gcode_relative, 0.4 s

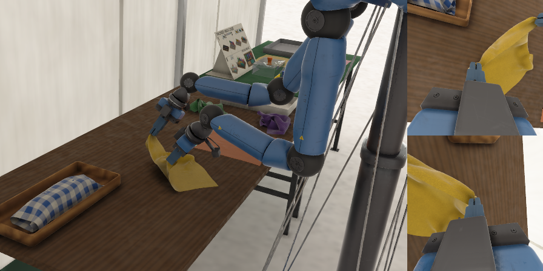R 659 -55 930, 44 33 -84, 89 -8 44, 2. L 505 113 929, 58 -7 -81, -4 -100 6, 2. Base. Camera -92 1401 1632, 33 -86 -40, -92 -39 7

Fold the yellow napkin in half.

T1 G91 G1 X22.3 Y30.7 Z-0.3 A-0.7 B3.5 C5.0 S1.9
T2 G91 G1 X8.4 Y13.2 Z-1.1 A1.6 B3.4 C5.1 S2.9
